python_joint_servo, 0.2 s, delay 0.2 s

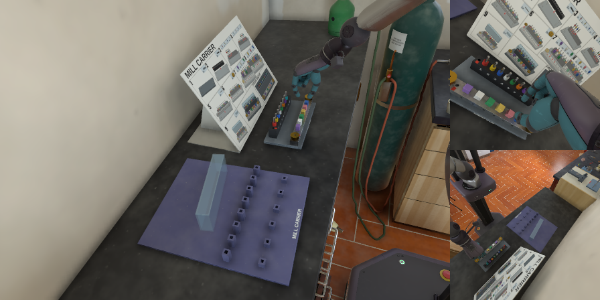R joints 72 49 44 103 -15 9 -36, 522 -255 98, 5 -1 -100, 100 5 5, 11, tips 15 28 124, 15 66 126, 6 44 74, -10 40 66, -22 39 59. Torso joints 749. Base. Camera 339 593 673, 38 -63 -68, -90 -41 -13
arm.servo_j([1.252, 0.860, 0.764, 1.801, -0.265, 0.149, -0.636])
arm.gripper.move(0.011)
arm.move_thumb(0.015, 0.028, 0.124)
arm.move_index(0.015, 0.066, 0.126)
arm.move_middle(0.006, 0.044, 0.074)
arm.move_ring(-0.010, 0.040, 0.066)
arm.move_little(-0.022, 0.039, 0.059)
torso.move(0.749)
base.move(0.000, 0.000, 0.000)

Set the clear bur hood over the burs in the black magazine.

arm.servo_j([1.254, 0.859, 0.766, 1.801, -0.264, 0.152, -0.636])
arm.gripper.move(0.023)
arm.move_thumb(0.015, 0.018, 0.126)
arm.move_index(0.016, 0.078, 0.127)
arm.move_middle(0.006, 0.046, 0.088)
arm.move_little(-0.021, 0.039, 0.059)
